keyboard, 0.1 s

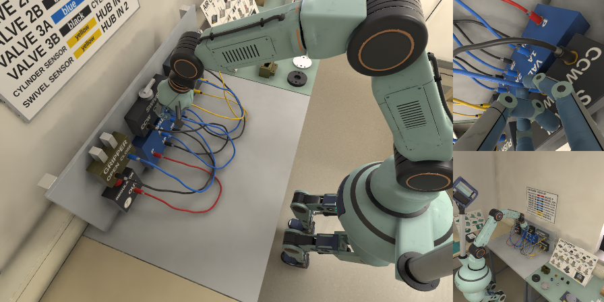R -169 584 481, -38 91 15, -86 -41 31, 16, tips 0 28 101, 9 -5 145, -9 -5 145. Base. Camera 787, 1 86 51, 100 -1 0

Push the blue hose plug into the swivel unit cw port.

> a2 w1 x1 middle 0 1 0
